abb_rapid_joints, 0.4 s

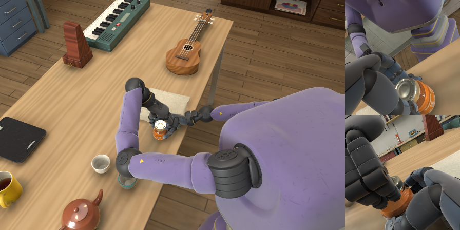R joints 61 -11 -79 54 -86 11 -152, 495 275 25, -35 86 -36, 92 38 1, 52, tips 17 6 106, 26 74 106, 7 74 106. L joints 64 45 -47 86 101 -103 -87, 493 279 72, 1 0 -100, 56 83 0, 42, tips 17 -11 106, 26 -68 106, 7 -68 106. Torso joints 237. Camera -148 547 962, 57 -29 -77, -41 -91 3
T_ROB_R: MoveAbsJ [61.0,-11.1,-79.2,54.4,-86.0,11.0,-151.8], vmax, fine, tool0;
T_ROB_R: g_MoveTo 52.3;
T_ROB_R: Set_thumb [17.1,6.4,105.6];
T_ROB_R: Set_index [26.3,74.2,106.3];
T_ROB_R: Set_middle [7.2,74.3,106.3];
T_ROB_L: MoveAbsJ [64.5,45.2,-46.8,85.9,101.0,-102.8,-87.4], vmax, fine, tool0;
T_ROB_L: g_MoveTo 41.9;
T_ROB_L: Set_thumb [16.6,-10.8,105.6];
T_ROB_L: Set_index [26.3,-68.3,106.4];
T_ROB_L: Set_middle [7.2,-68.3,106.4];
Set_torso [236.7];

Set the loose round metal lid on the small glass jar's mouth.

T_ROB_R: MoveAbsJ [60.8,-11.4,-78.8,53.8,-85.5,11.4,-152.6], vmax, fine, tool0;
T_ROB_R: g_MoveTo 37.3;
T_ROB_R: Set_thumb [16.1,40.5,98.6];
T_ROB_R: Set_index [26.3,50.7,100.6];
T_ROB_R: Set_middle [7.2,60.9,104.5];
T_ROB_L: MoveAbsJ [84.0,40.1,-77.1,79.2,105.3,-112.9,-125.3], vmax, fine, tool0;
T_ROB_L: g_MoveTo 27.3;
T_ROB_L: Set_thumb [18.0,-41.5,97.7];
T_ROB_L: Set_index [26.3,-47.8,100.4];
T_ROB_L: Set_middle [7.2,-56.8,104.4];
